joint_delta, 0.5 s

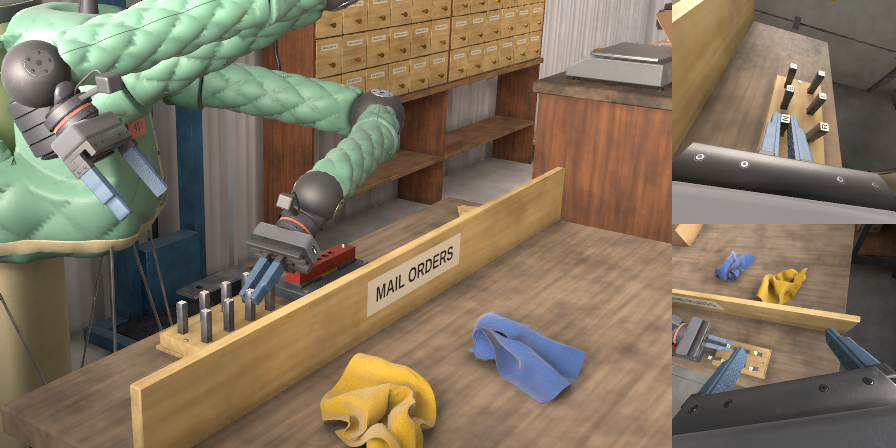R joints 118 -1 80 142 -84 -104 45, 344 -631 283, 66 -10 -74, -12 -99 3, 110. L joints 82 0 -95 102 -74 36 -30, 456 -435 68, -41 -70 -58, -87 50 0, 11. Torso joints 574. Base. Camera 710 -1786 653, -9 94 -32, 100 10 2

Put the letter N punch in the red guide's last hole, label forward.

R501499497499497499502500 L535504524513525513518489 T497 B500500500
